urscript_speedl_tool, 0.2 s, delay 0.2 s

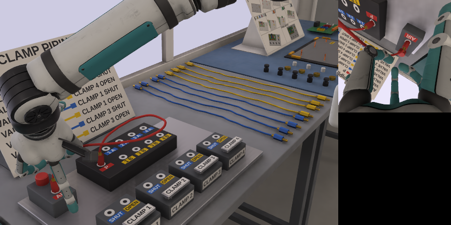R -247 431 654, -16 82 56, -96 0 -27, 18, tips 0 -17 133, 112 -37 130, 10 14 133, -10 14 132, -113 -36 129. Base. Camera 558, 0 45 89, 100 1 0

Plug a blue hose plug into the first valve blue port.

speedl(in_tool([-0.127, -0.006, -0.198, 0.01, 0.93, -0.01]), a=5)
rq_move(192)
set_thumb([0.000, -0.021, 0.000])
set_index([0.000, 0.000, 0.000])
set_middle([0.007, 0.009, 0.000])
set_ring([-0.009, 0.010, 0.000])
set_little([0.000, 0.000, 0.000])
set_base([0.000, 0.000, 0.00])
